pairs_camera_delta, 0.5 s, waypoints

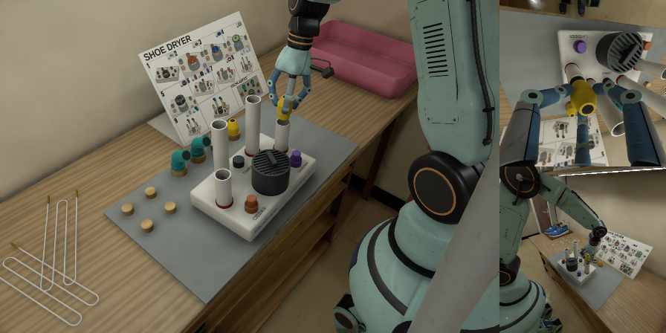R 92 -160 935, -16 83 54, -91 10 -41, 35, tips 0 -25 146, 23 13 146, -22 12 146. Base. Camera 756, 1 -71 -70

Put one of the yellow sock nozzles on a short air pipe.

position x=+0 y=+4 z=+5 rotation rx=+0.4 ry=+0.3 rz=-0.3 grip=-15 thumb thumb_x=+0 thumb_y=+10 thumb_z=-4 index index_x=-14 index_y=-7 index_z=-6 middle middle_x=+14 middle_y=-8 middle_z=-6 | base forward=+0 left=+0 turn_left=+0.0
